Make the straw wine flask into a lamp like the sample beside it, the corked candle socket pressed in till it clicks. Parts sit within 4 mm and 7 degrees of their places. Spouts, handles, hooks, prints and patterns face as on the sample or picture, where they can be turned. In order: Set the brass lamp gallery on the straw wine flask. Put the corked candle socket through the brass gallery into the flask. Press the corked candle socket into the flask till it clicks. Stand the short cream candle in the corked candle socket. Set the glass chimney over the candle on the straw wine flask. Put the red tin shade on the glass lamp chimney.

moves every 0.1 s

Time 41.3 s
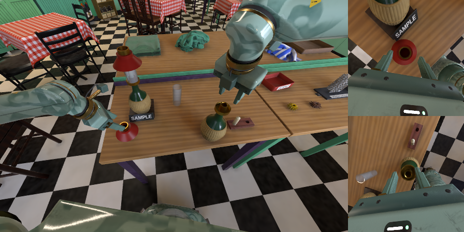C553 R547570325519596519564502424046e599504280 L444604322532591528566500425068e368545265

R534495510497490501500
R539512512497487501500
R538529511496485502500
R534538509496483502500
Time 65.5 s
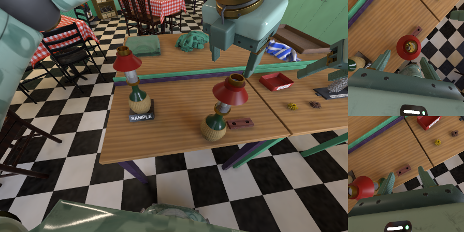C553 R592548320509583555599500484063e633516236 L532540318533590527564500423080e446507308

L461502494
L473505496
L487504498
hold
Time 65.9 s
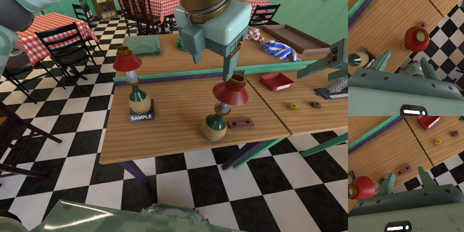C553 R592548320509583555599500484063e634516235 L523541316533590527564500423080e434507308

hold
hold
hold
hold
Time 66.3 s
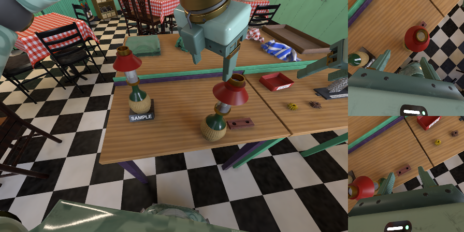C553 R592548320509583555599500484063e633516235 L523541316533591527564500423080e434507308

hold
hold
hold
hold
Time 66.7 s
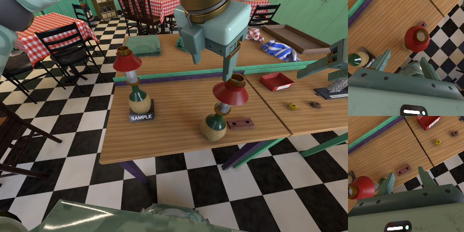C553 R592548320509583555599500484063e633516236 L523541316533591527564500423080e434507308

done
